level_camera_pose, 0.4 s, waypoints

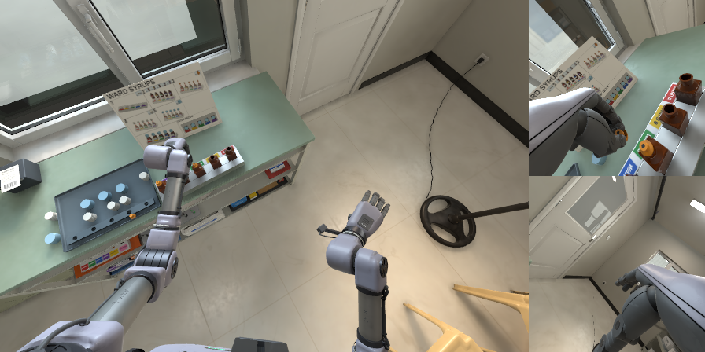R 325 671 142, 42 85 33, 49 -52 70, 96, tips 15 -12 123, 26 105 124, 5 106 125, -16 106 122, -40 102 103. L -327 760 386, -1 100 0, 10 0 -99, 7, tips 15 -36 124, 21 -56 126, 5 -60 126, -12 -43 56, -28 -40 50. Base. Camera 916, 0 93 36, 100 0 0
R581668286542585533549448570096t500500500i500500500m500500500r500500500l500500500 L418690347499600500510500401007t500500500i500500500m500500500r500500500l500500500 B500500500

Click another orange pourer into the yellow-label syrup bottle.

L435687350500600500481500402000t503481493i499511496m500513494r500501500l500501500
